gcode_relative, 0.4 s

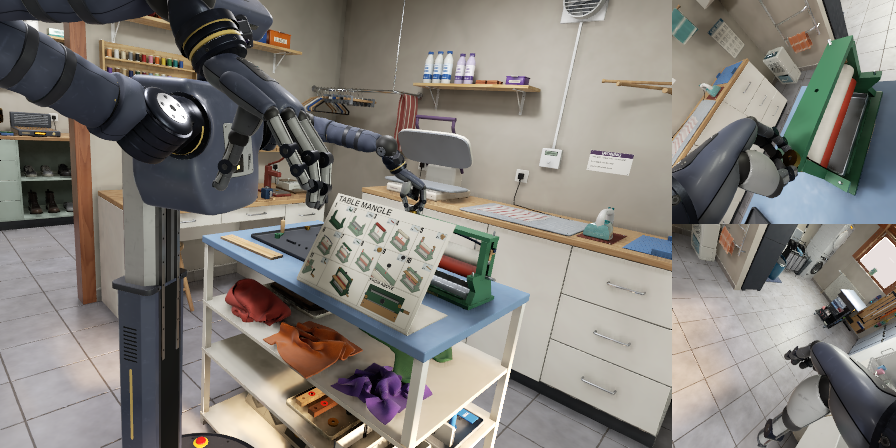R 390 -444 417, 0 0 -100, 100 0 0, 96, tips 15 -12 123, 21 106 124, 4 106 125, -13 107 122, -28 104 102. L 474 522 229, 1 1 -100, -94 -34 -1, 7, tips 18 -35 123, 22 -68 126, 5 -46 118, -9 -41 58, -21 -40 52. Base. Camera 579 -873 499, -24 94 -24, 96 27 10

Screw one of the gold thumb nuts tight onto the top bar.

T1 G91 G1 X-0.1 Y0.3 Z0.1
T2 G91 G1 X1.2 Y0.8 Z-0.6 A0.3 B-0.1 C-13.6 S0.2
T2 M100 (thumb) 1.8 3.9 3.2
T2 M100 (index) 0.3 -2.8 1.3
T2 M100 (middle) -1.0 10.9 -6.4
T2 M100 (ring) -0.6 -2.2 -1.6
T2 M100 (little) -0.8 -2.2 -2.0
